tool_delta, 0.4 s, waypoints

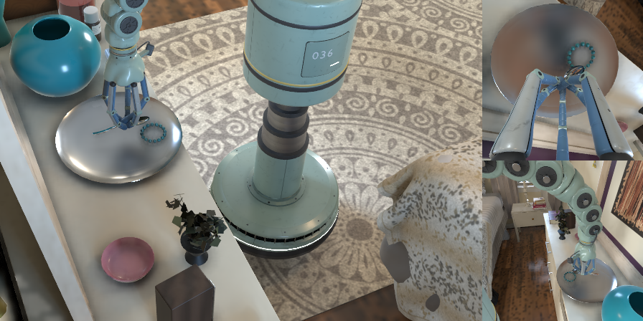R -198 1226 1179, 0 99 -12, 3 -12 -99, 0, tips 0 -3 190, -10 3 180, 3 4 190, -6 8 192, -9 -3 193. Camera 1275, 4 75 66, 100 -6 0

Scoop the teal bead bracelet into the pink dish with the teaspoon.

R502503504503509501500t500512494i517495509m497496498r511485492l507502496
